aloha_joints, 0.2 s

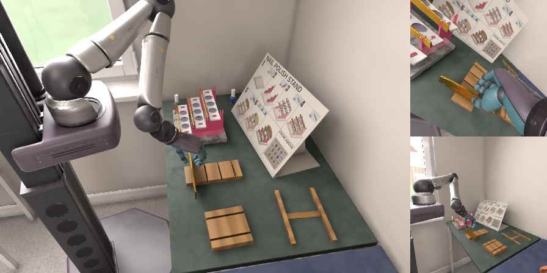R joints -28 75 -47 142 -25 -70 53, 344 -89 854, 0 0 -100, 99 -17 0, 18, tips 15 30 124, 21 63 125, 4 63 125, -12 64 122, -28 66 109. Torso joints 768. Base. Camera 157 -725 1544, 27 70 -67, 93 -38 -3
[-0.490, 1.303, -0.815, 2.486, -0.440, -1.223, 0.928, 0.19, 0.015, 0.030, 0.124, 0.021, 0.063, 0.125, 0.004, 0.063, 0.125, -0.012, 0.064, 0.122, -0.028, 0.066, 0.109, 0.768, 0.000, 0.000, 0.000]

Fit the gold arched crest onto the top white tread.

[-0.462, 1.426, -0.713, 2.418, -0.313, -1.263, 0.894, 0.19, 0.015, 0.030, 0.124, 0.021, 0.063, 0.125, 0.004, 0.063, 0.125, -0.012, 0.064, 0.122, -0.028, 0.066, 0.109, 0.767, 0.000, 0.000, 0.000]
